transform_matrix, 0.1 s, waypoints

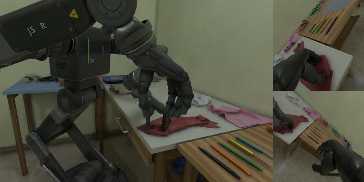R 488 -357 1013, 0 0 -100, 70 71 0, 40, tips 15 20 124, 21 74 125, 4 74 126, -13 75 122, -28 77 109. L 428 -81 821, 0 0 -100, -96 -28 0, 41, tips 15 -19 124, 21 -75 125, 4 -74 125, -12 -75 122, -28 -77 109. Base. Camera 553 -667 1139, -34 90 -26, 93 36 4
right matrix: -0.710 0.705 0.000 0.488 0.705 0.710 0.002 -0.357 0.001 0.001 -1.000 1.013; gripper: 0.040; thumb: 0.015 0.020 0.124; index: 0.021 0.074 0.125; middle: 0.004 0.074 0.126; ring: -0.013 0.075 0.122; little: -0.028 0.077 0.109
left matrix: 0.276 -0.961 0.001 0.428 -0.961 -0.276 -0.001 -0.081 0.001 -0.001 -1.000 0.821; gripper: 0.041; thumb: 0.015 -0.019 0.124; index: 0.021 -0.075 0.125; middle: 0.004 -0.074 0.125; ring: -0.012 -0.075 0.122; little: -0.028 -0.077 0.109
base: 0.000 0.000 0.000

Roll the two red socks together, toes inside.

right matrix: -0.707 0.708 0.003 0.489 0.708 0.707 -0.003 -0.357 -0.004 -0.001 -1.000 1.012; thumb: 0.015 0.020 0.125; index: 0.021 0.075 0.125; middle: 0.005 0.075 0.125; ring: -0.012 0.075 0.121
left matrix: 0.267 -0.964 -0.001 0.429 -0.964 -0.267 0.002 -0.082 -0.002 0.001 -1.000 0.820; gripper: 0.030; thumb: 0.015 -0.024 0.124; index: 0.021 -0.068 0.125; middle: 0.004 -0.068 0.125; ring: -0.012 -0.068 0.122; little: -0.028 -0.069 0.109
base: 0.000 0.000 -0.001
